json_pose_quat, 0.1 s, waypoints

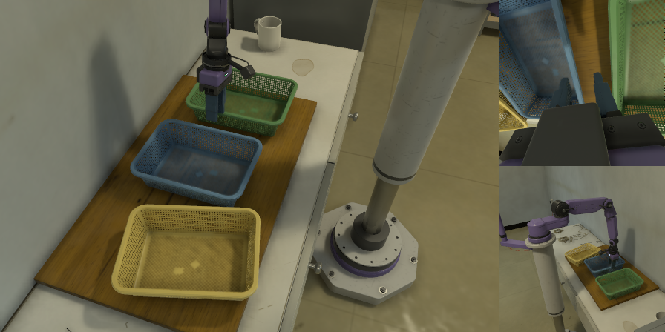R 400 -269 130, 16 16 -97, -69 -68 -23, 36. Camera 680 499 833, -29 -60 -75, -89 45 -1
{"arm": {"position": [0.400, -0.269, 0.130], "rotation": [0.107, -0.916, 0.384, -0.045], "gripper": 0.036}}

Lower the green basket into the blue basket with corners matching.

{"arm": {"position": [0.346, -0.314, 0.146], "rotation": [0.108, -0.916, 0.383, -0.044]}}
